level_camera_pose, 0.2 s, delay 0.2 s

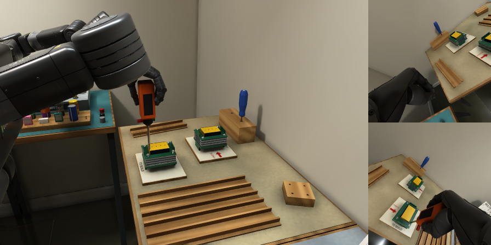R -109 284 767, 0 100 -5, 96 2 29, 36, tips 15 21 124, 20 71 125, 4 72 125, -13 72 122, -28 68 109. L -282 327 1075, 1 100 0, -96 1 -29, 0, tips 14 -41 125, 21 -51 126, 4 -52 125, -13 -51 122, -27 -53 109. Base. Camera 529, 0 42 91, 100 0 0
R473571442500600495596502529036t500500500i500500500m500500500r500500500l500500500 L430582519501600500404501471000t500500500i500500500m500500500r500500500l500500500 B500500500

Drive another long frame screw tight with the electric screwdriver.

R471573440500600495596501529021t502539485i500479494m500488496r500493499 L430582519501600499404500471000t501497499r500501500
